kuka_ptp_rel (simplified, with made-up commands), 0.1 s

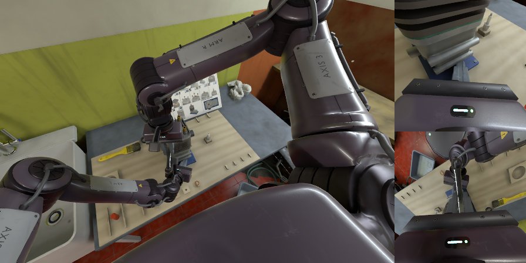R joints 116 26 -113 113 -69 20 19, 402 -72 1046, -6 2 -100, 40 92 0, 13. L joints 74 -2 -145 86 21 -47 -72, 446 -139 818, 63 -57 -53, -66 -75 1, 0. Torso joints 797. Base. Head -28 52. Camera 116 -34 1502, 54 -29 -79, -47 -88 0

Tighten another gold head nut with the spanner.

R: PTP_REL {A1 -0.48, A2 -0.45, A3 0.55, A4 -0.49, A5 -0.20, A6 -0.19, A7 3.12}
R: GRIP(0.0)
